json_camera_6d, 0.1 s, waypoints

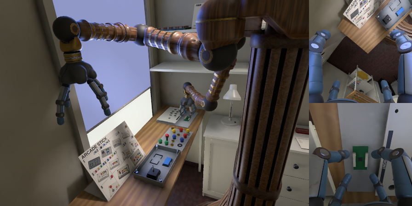R 323 107 1757, 7 92 38, -28 -35 89, 84, tips 0 -52 179, 52 0 179, 0 52 179, -52 0 179. L -269 18 701, 7 92 39, 47 -38 80, 195, tips 0 110 179, 110 0 179, 0 -110 179, -110 0 179. Base. Camera 1722, -7 -92 -39
{"right": {"position": [0.323, 0.107, 1.757], "rotation": [-0.957, 0.171, -0.235, -0.282, -0.348, 0.894], "gripper": 0.084, "thumb": [0.000, -0.052, 0.179], "index": [0.052, 0.000, 0.179], "middle": [0.000, 0.052, 0.179], "ring": [-0.052, 0.000, 0.179]}, "left": {"position": [-0.269, 0.018, 0.701], "rotation": [-0.882, -0.124, 0.456, 0.467, -0.376, 0.801], "gripper": 0.195, "thumb": [0.000, 0.110, 0.179], "index": [0.110, 0.000, 0.179], "middle": [0.000, -0.110, 0.179], "ring": [-0.110, 0.000, 0.179]}, "base": [0.000, 0.000, 0.000]}

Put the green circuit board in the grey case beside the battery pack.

{"right": {"position": [0.322, 0.112, 1.758], "rotation": [-0.956, 0.177, -0.233, -0.283, -0.355, 0.891], "gripper": 0.084, "thumb": [0.000, -0.051, 0.179], "index": [0.052, 0.000, 0.179], "middle": [0.000, 0.052, 0.179], "ring": [-0.052, 0.001, 0.180]}, "left": {"position": [-0.269, 0.018, 0.701], "rotation": [-0.882, -0.125, 0.455, 0.466, -0.377, 0.800], "gripper": 0.195, "thumb": [0.000, 0.110, 0.179], "index": [0.110, 0.000, 0.179], "middle": [0.000, -0.110, 0.179], "ring": [-0.110, 0.000, 0.179]}, "base": [0.000, 0.000, 0.000]}
